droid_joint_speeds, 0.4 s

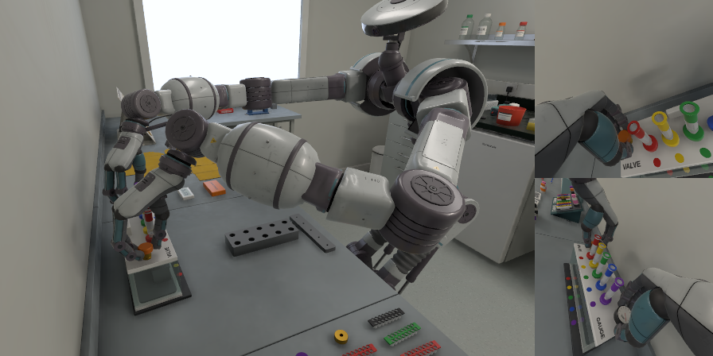R joints 115 1 -82 43 97 -58 -24, 944 194 149, 0 0 -100, 47 88 0, 32, tips 21 32 153, 34 85 155, 9 84 154. L joints 93 53 -55 90 42 -86 59, 863 434 147, 1 1 -100, -85 -53 -1, 21, tips 23 -38 153, 34 -80 155, 8 -79 154. Torso joints 428. Base. Camera 704 1020 544, -15 -90 -40, -99 16 1

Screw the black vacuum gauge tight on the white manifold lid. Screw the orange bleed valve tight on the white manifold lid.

[0.15, 0.12, -0.40, 0.51, -0.79, 0.16, 1.92, 0.86, 0.000, 0.003, -0.002, 0.000, 0.000, 0.000, 0.000, -0.004, -0.002, 0.01, 0.18, -0.04, -0.09, 0.66, 0.66, -1.20, 0.95, 0.000, -0.006, -0.003, 0.000, 0.003, 0.000, 0.000, 0.003, -0.003, 0.002, 0.000, 0.000, 0.000]
